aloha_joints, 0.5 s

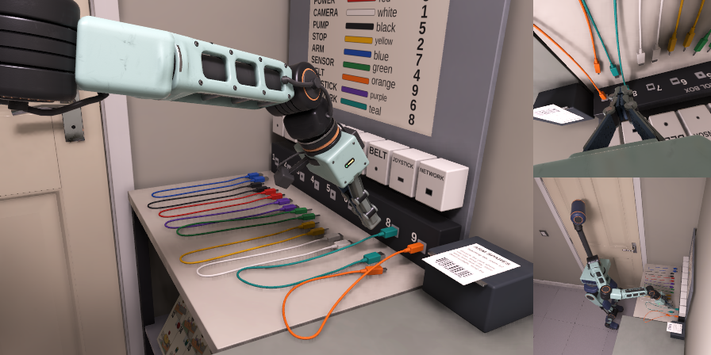R joints 60 89 78 85 -106 46 32, 729 -178 84, 58 2 -81, -2 100 0, 0. Torso joints 405. Base. Camera 249 -744 405, 42 84 -33, 90 -44 1
[1.045, 1.545, 1.363, 1.481, -1.848, 0.806, 0.563, 0.00, 0.405, 0.000, 0.000, 0.000]

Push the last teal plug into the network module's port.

[1.111, 1.578, 1.320, 1.510, -1.834, 0.743, 0.472, 0.00, 0.405, 0.000, 0.000, 0.000]
